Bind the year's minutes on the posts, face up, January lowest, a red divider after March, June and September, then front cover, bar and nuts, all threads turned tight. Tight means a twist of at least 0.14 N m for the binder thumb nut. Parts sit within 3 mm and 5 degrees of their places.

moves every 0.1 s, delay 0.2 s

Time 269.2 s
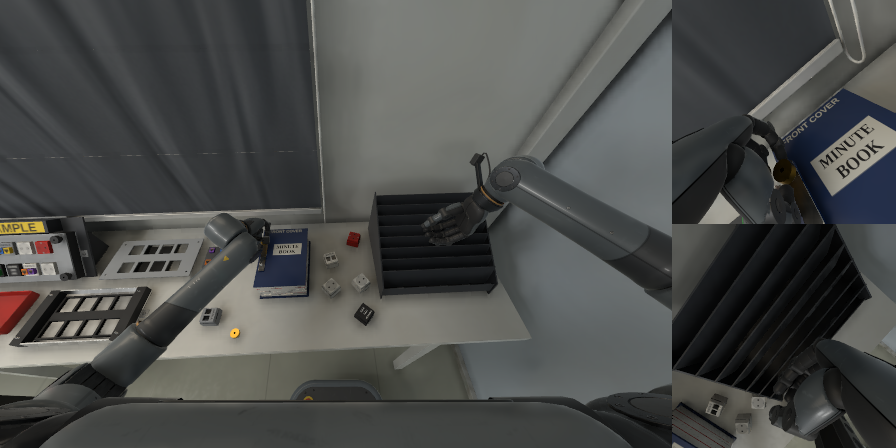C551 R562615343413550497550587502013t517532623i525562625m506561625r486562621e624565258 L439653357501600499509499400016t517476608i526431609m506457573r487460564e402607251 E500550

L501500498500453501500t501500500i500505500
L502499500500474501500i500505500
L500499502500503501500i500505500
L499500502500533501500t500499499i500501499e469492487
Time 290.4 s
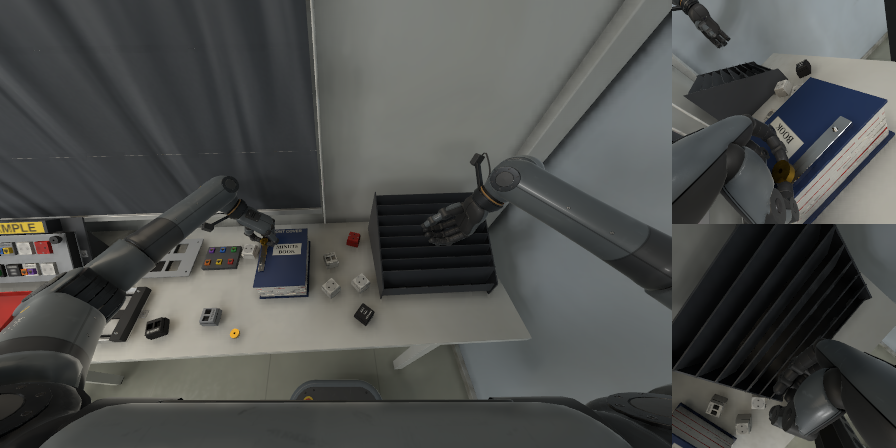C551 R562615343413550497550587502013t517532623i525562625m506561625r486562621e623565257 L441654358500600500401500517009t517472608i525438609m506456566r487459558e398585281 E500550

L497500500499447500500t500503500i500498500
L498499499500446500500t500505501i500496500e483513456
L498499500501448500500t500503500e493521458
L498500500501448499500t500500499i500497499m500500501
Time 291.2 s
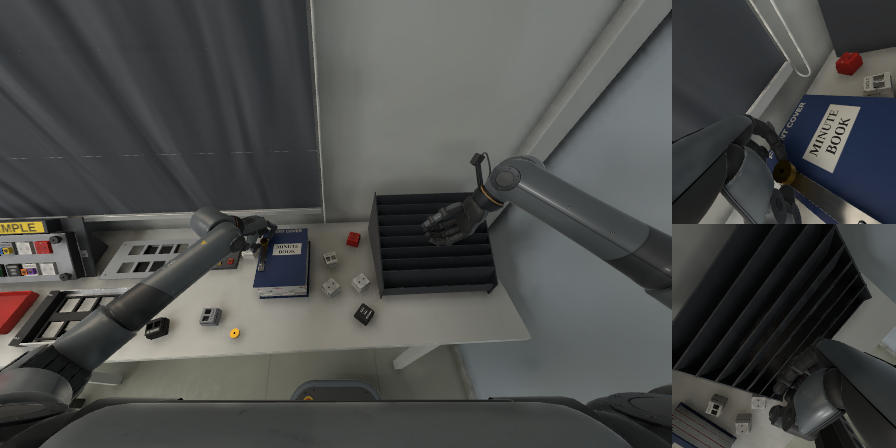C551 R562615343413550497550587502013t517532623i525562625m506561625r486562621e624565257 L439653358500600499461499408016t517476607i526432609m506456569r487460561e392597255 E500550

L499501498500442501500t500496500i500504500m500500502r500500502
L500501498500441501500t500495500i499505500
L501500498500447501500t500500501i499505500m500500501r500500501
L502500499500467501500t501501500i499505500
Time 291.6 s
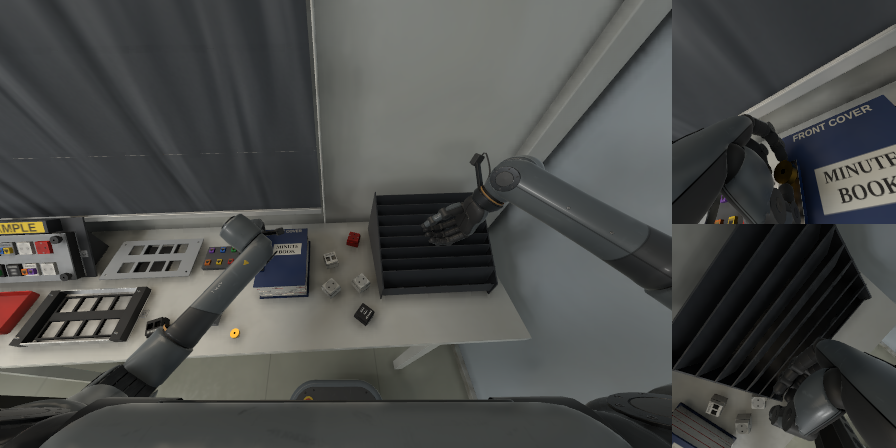C551 R562615343413550497550587502013t517532623i525562625m506561625r486562621e623565258 L439653357501600499543499410014t517475607i526433609m506456574r487460566e411613251 E500550

L501500500499493502500i499505500
L499501501499524501500i500505500e476494492
L499501502500548500500t501497499i500501499m500500499
L499500501500558500500t501493498i500503497m500500497r500500497
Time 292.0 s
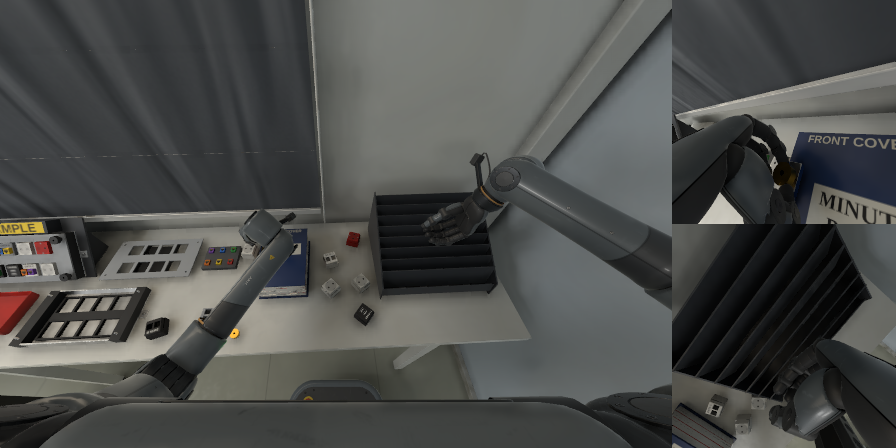C551 R562615343413550497550587502013t517532623i525562625m506561625r486562621e623565257 L439653356500600500570500428012t517476608i525439609m506456575r487460567e424617255 E500550

L500500501500559500500t500491497i499506496e448471494
L501500502500559500500t500493498m500500497r500500497
L502499502501558500500t500493498i499509496m500500497r500500497
L502499501501555499500m500500497r500500497
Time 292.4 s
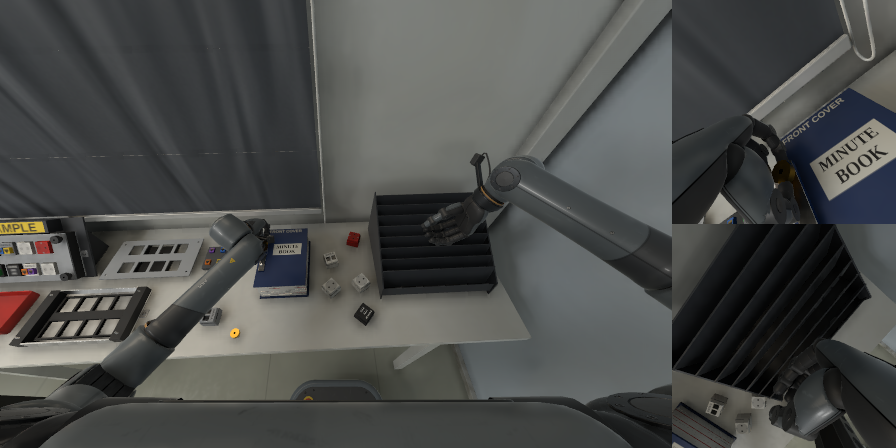C551 R562615343413550497550587502013t517532623i525562625m506561625r486562621e623565258 L439654357499600499494499400009t517472607i525438609m506456572r487460564e404609251 E500550

L501500501500553499500m500500497r500500497
L501500501499551499500e495475535
L501499501500551499500i499508497m500500497r500499497
L502500500500554499500
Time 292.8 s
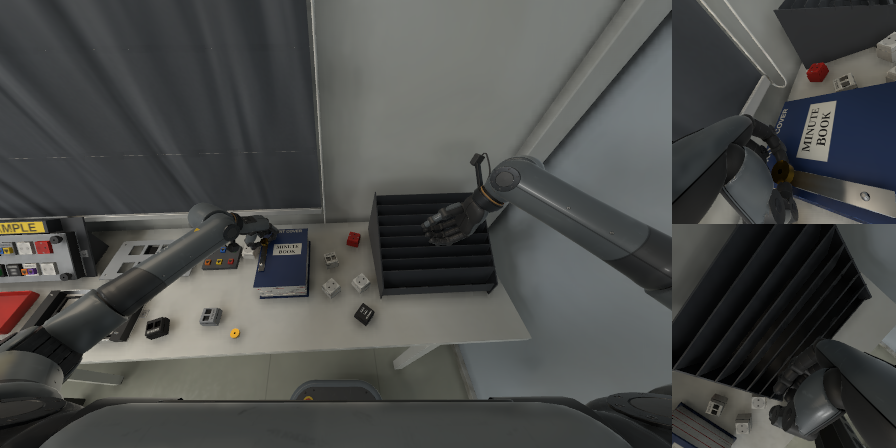C551 R562615343413550497550587502013t517532623i525562625m506561625r486562621e624565258 L440654358499600500424499435008t517472607i525438609m506456568r487460560e390591260 E500550

L503500500500556500500t501494498m500500497
L503500500499545499500t501497499i500504498m500500499
L502500500499525499500t500501500i500501500m500500502r500501501
L501500500500495500500i500499500
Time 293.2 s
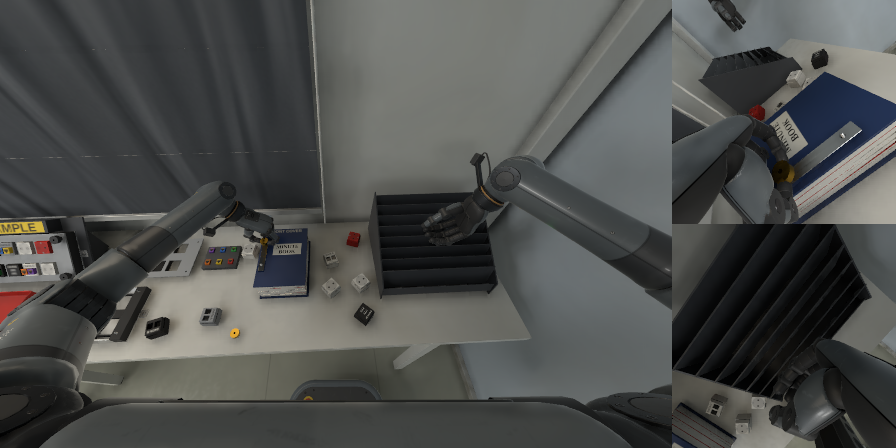C551 R562615343413550497550587502013t517532623i525562625m506561625r486562621e624565258 L441653358499600501400499507009t517472608i525438609m506456565r487459558e396587277 E500550

L499500500500465500500t499502500i500499500
L497500500499449500500t499502500i500498500
L497500499499446500500t500504500i500497500e481511456
L497499500500447500500t500504500i500497499e491518457
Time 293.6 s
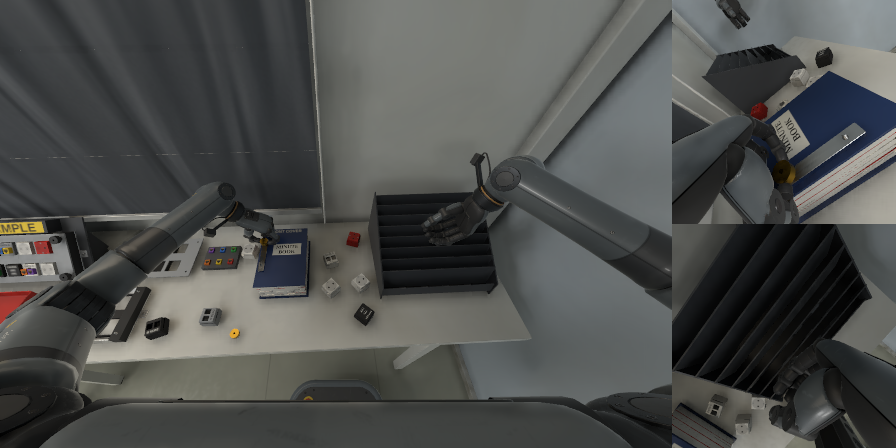C551 R562615343413550497550587502013t517532623i525562625m506561625r486562621e623565257 L440654358499600500401499485012t516474608i525436610m506456567r487460559e396587276 E500550

L498499500501448500500t500501500i500497499
L499500500501448500500m500500501r500500501e512529466
L499500499501447500500t501498500m500500504r500500504
L498500498501444500500m500500505r500500505
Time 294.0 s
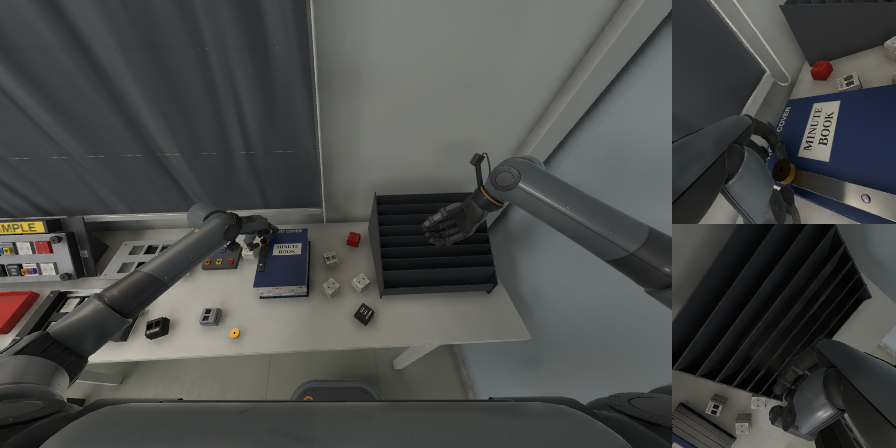C551 R562615343413550497550587502013t517532623i525562625m506561625r486562621e623565258 L439653358499600499440499420017t516477608i526432609m506456568r487460559e391593259 E500550

L498500498501442500500m500500505r500500505
L499500498500442501500t501497500i500503500m500500504r500500504
L500501498499441501500t500495500i499505500r500500503
L501501498499444501500t500497500
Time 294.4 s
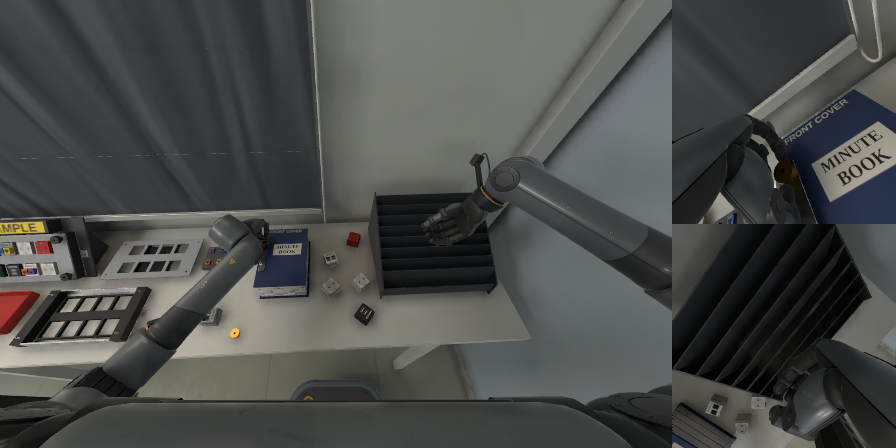C551 R562615343413550497550587502013t517532623i525562625m506561625r486562621e624565258 L439653357501600500519500402015t517476608i526432609m506456573r487460565e405609250 E500550

L501500499500463502500t501501499i500505500
L501500500500483502500t501502499i500505500
L500500500499494501500i500505500
Lt501497499i500501499e498499503
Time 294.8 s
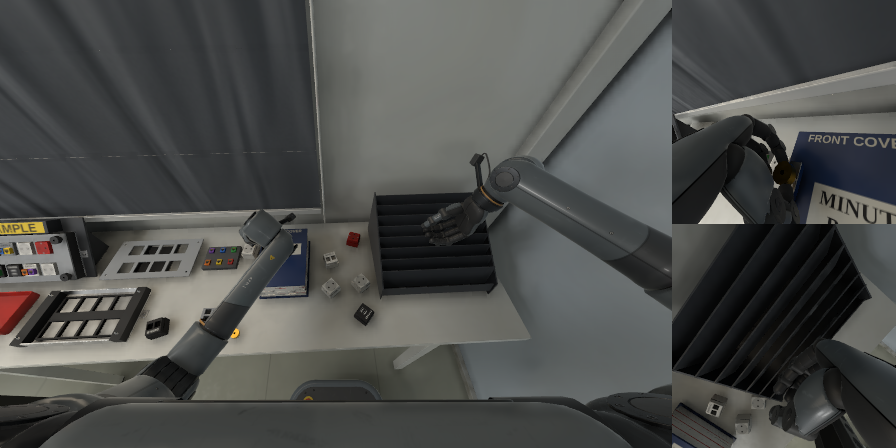C551 R562615343413550497550587502013t517532623i525562625m506561625r486562621e623565257 L439653356500600500575500434012t517475608i525438609m506456575r487460567e425617255 E500550

L500500499t501494499i500502498m500500497r500500497
hold
L500500500500504500500i500504498m500500497r500500497
L499500501500521500500m500500497r500500497
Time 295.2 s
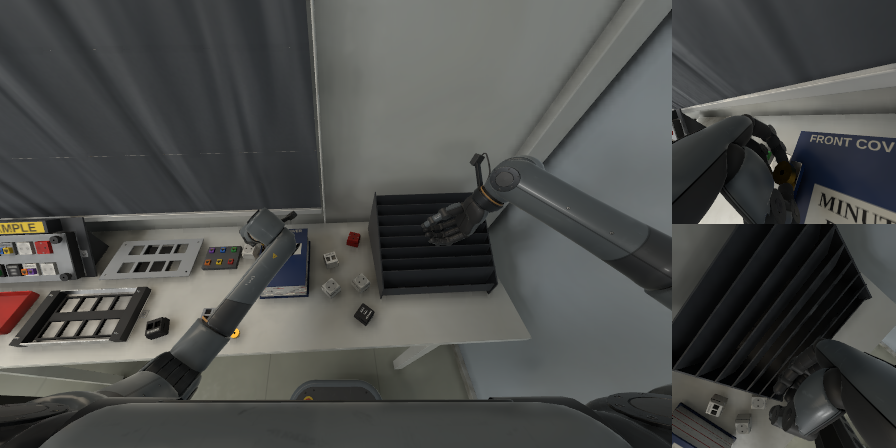C551 R562615343413550497550587502013t517532623i525562625m506561625r486562621e623565258 L439653356500600500577500436010t517474608i525438609m506456573r487460565e426617256 E500550

L499500502500540500500m500500497r500500497
L499500502500549500500t500496498i499505497m500500497r500500497
L499500503500551499500t500495498i499506497m500500497r500500497e453479489
L500500503500552499500t500495498i499507497m500500497
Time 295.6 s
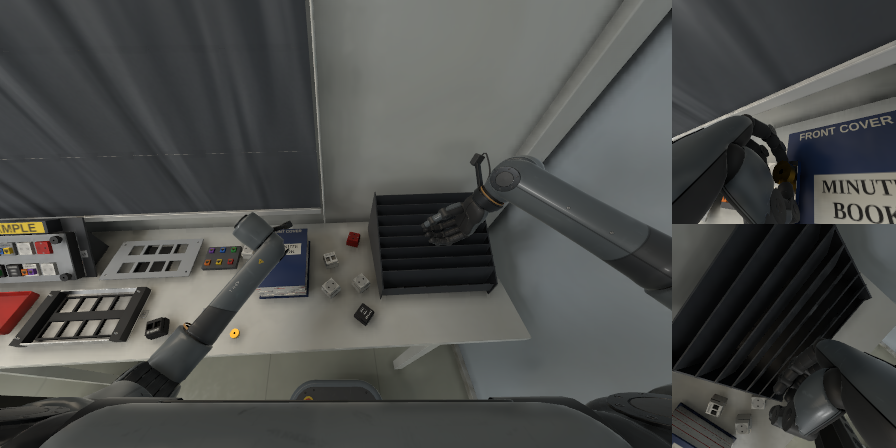C551 R562615343413550497550587502013t517532623i525562625m506561625r486562621e623565258 L439653357499600499546500411009t517473608i525438609m506456570r487460561e418616253 E500550

L501500502501552499500m500500497r500499497
L501500502501551499500m500500497
L501500501500551499500
L502500501500551500500m500499498r500499499
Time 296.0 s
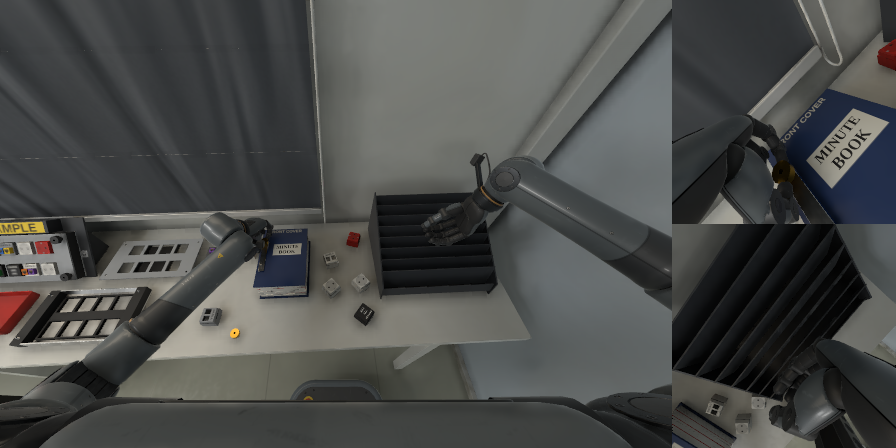C551 R562615343413550497550587502013t517532623i525562625m506561625r486562621e623565258 L439654357499600500472499404009t517472607i525438609m506456566r487459558e400605251 E500550

L501500501500551500500e493474535
L502500501500551499500
L503500500499552499500
L503500499499552499500
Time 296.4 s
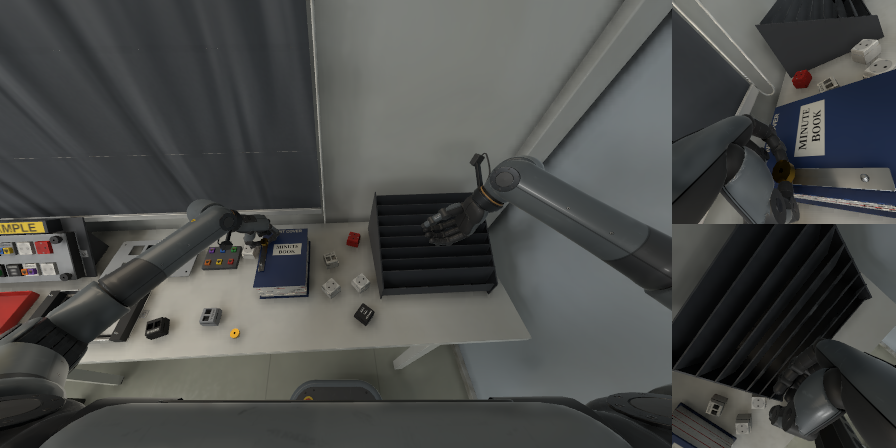C551 R562615343413550497550587502013t517532623i525562625m506561625r486562621e623565258 L440654358498600500414499449009t518472607i525438609m506455563r487458557e390590263 E500550

L500500500500500500500
hold
hold
hold
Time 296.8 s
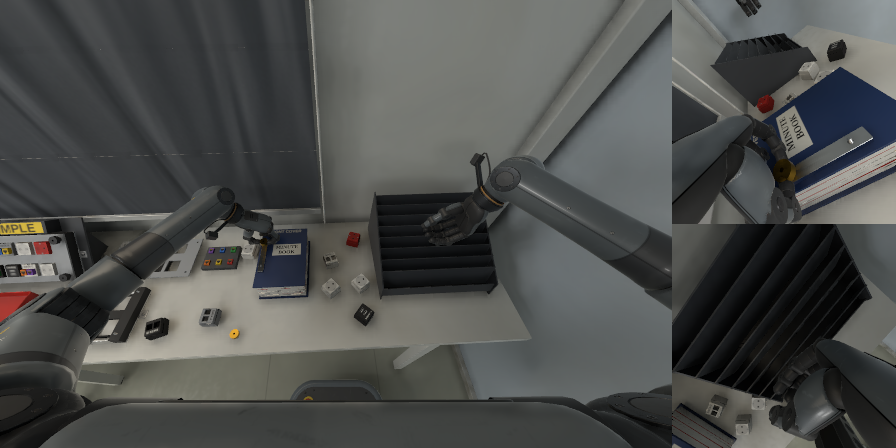C551 R562615343413550497550587502013t517532623i525562625m506561625r486562621e623565257 L440654357498600500403498476010t518472607i525438609m506455563r487458557e394587273 E500550

hold
Lt500496499r500499500
L500500500500500499500t500498499i500503498
L500499501500497498500t499500500i500500501r500501500
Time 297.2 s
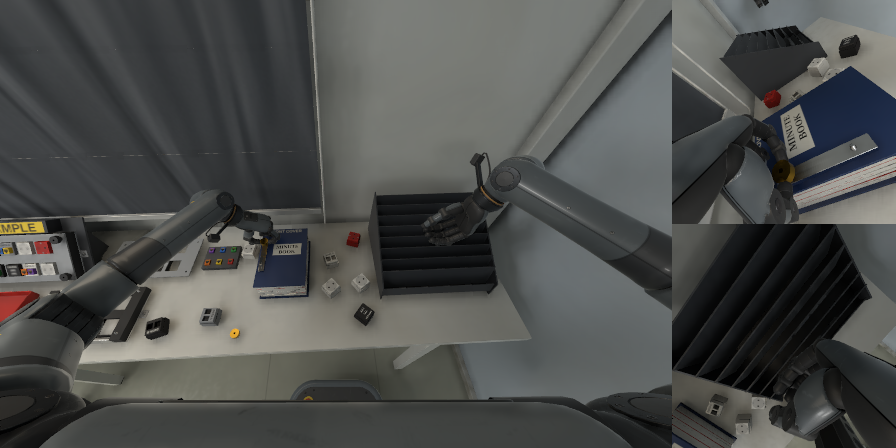C551 R562615343413550497550587502013t517532623i525562625m506561625r486562621e623565257 L440654358498600500403499475009t517472608i525438609m506455563r486458557e393588271 E500550

L499500501499482499500t500501500i500499500r500501500
L498500501499469500500t500502500i500499500
L499500499500477500500t500503499i500498499
Lt500504500i500497500
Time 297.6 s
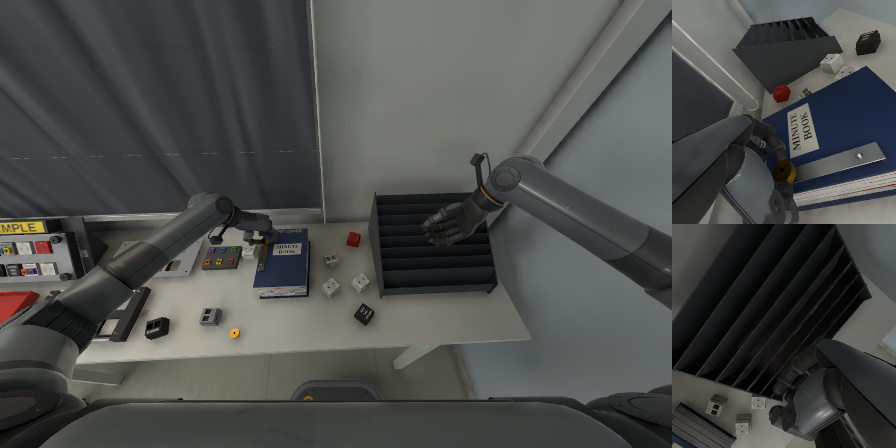C551 R562615343413550497550587502013t517532623i525562625m506561625r486562621e624565257 L440654358500600499409499458011t517473608i525436610m506455563r487458557e392588269 E500550

Lt500502500i500496500
Lm500501503r500501502
Lm500501507r500501505
Lt501499500m500502507r500502506
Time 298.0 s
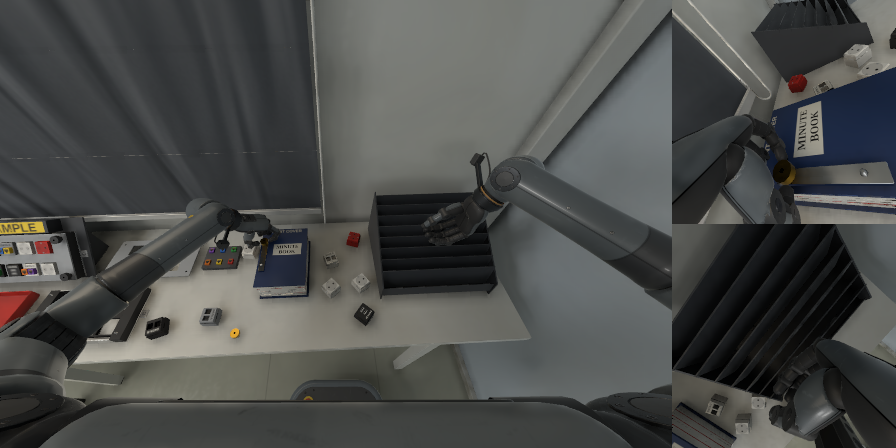C551 R562615343413550497550587502013t517532623i525562625m506561625r486562621e623565258 L440654358500600500416500446017t516477608i526432609m506455563r487458557e390589265 E500550

Lm500500506r500501506
Lm500500505r500500505
hold
L501500500r500500502
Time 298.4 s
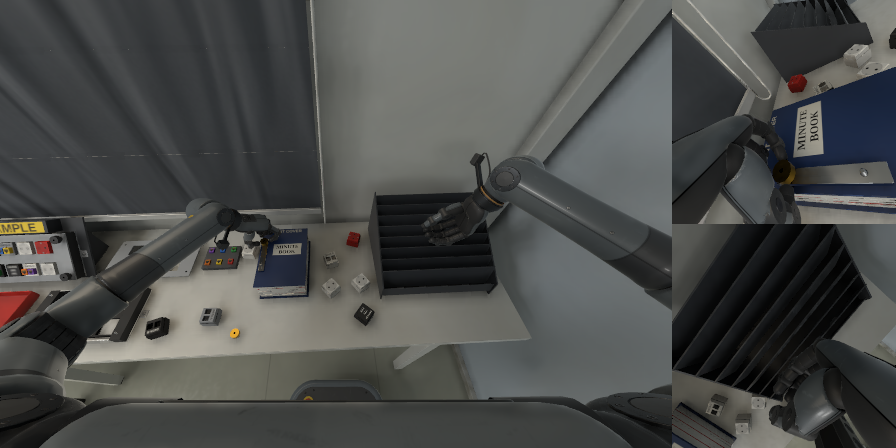C551 R562615343413550497550587502013t517532623i525562625m506561625r486562621e623565258 L440654358500600500416500446016t517476608i526431609m506457572r487460564e390589265 E500550

hold
hold
Lt500495500i500506500
L501499500
Lt500499500i500506499
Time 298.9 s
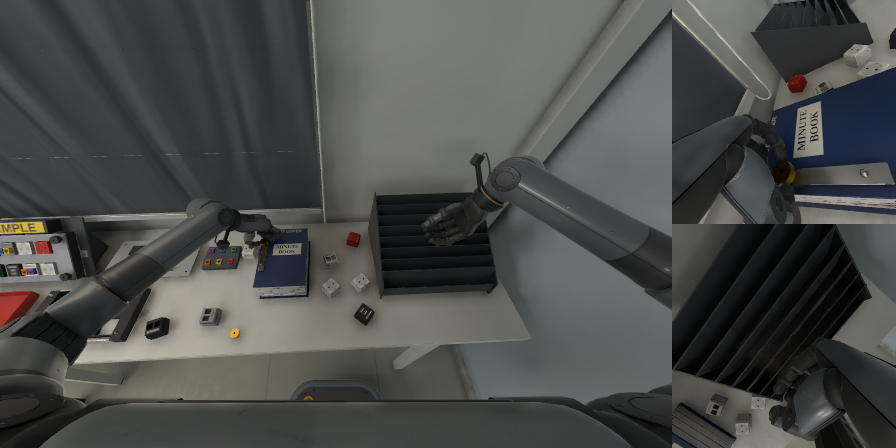C551 R562615343413550497550587502013t517532623i525562625m506561625r486562621e623565257 L440654358500600500416500446015t517476608i526431609m506457574r487460566e390589265 E500550

Lt500502499i499506499
Lt501498498i500504498
Lt501490496i499509495m500500498r500499498
L500500499501504499500t501488496m500500497r500500497
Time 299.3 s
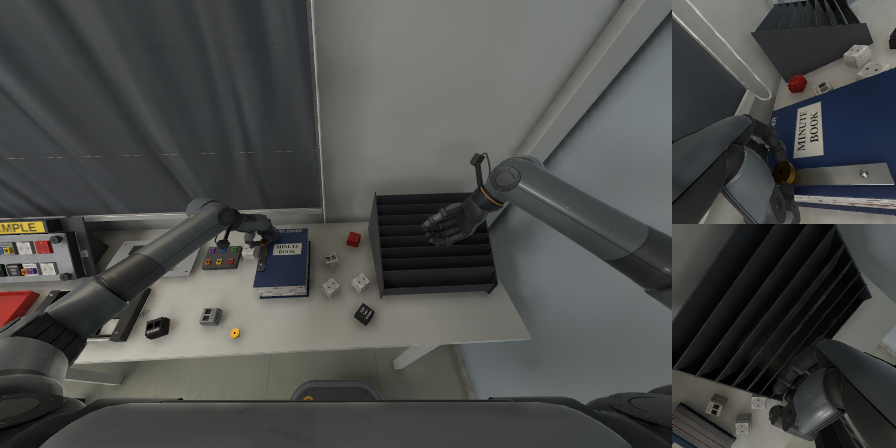C551 R562615343413550497550587502013t517532623i525562625m506561625r486562621e624565258 L440654358500600500416500446011t517475608i525438609m506457574r487460566e390589265 E500550

L500499499501508499500t501491497i499507496m500500497r500500497
L501499500500510500500t502493498i500506497m500500497r500500497
L501499500500510500500t502493497i500508496m500500497r500500497
L501499500500506500500t501491496i499510495m500500497r500500497
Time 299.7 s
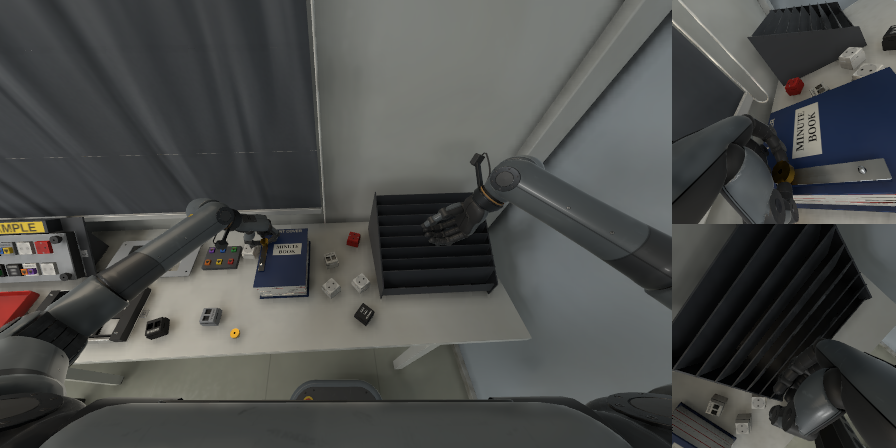C551 R562615343413550497550587502013t517532623i525562625m506561625r486562621e624565258 L440654358501600501413501451008t517472607i525439609m506457572r487460564e390589266 E500550

Lt501489495i499511494m500500497r500500497
Lt501487495i499513493m500500497
Lt501485494i499515492m500500497r500499498
L501499500500501500500t501484493i499516491m500500497r500499498
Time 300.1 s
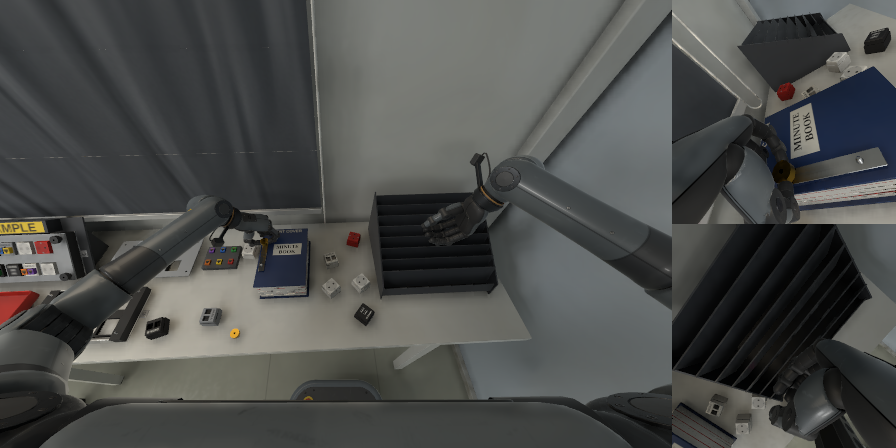C551 R562615343413550497550587502013t517532623i525562625m506561625r486562621e624565257 L440654358501600501409501459008t518472607i525438609m506456568r487460560e391588268 E500550

L501499500500505500500m500499498
L501499500500509500500r500499499
L501499500500511500500m500499499
L501499500500510500500
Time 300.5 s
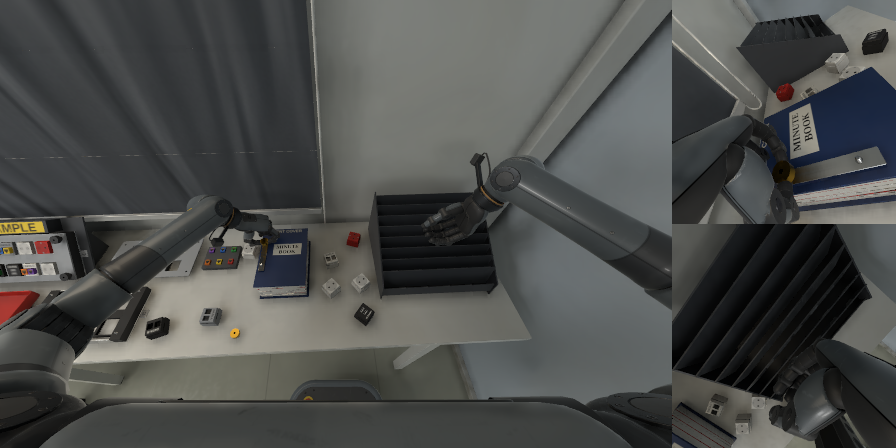C551 R562615343413550497550587502013t517532623i525562625m506561625r486562621e624565258 L440654358501600500408501462008t518472607i525439609m506456564r487459557e391588268 E500550

L501499500500506500500
hold
hold
Lt500487495i499512493
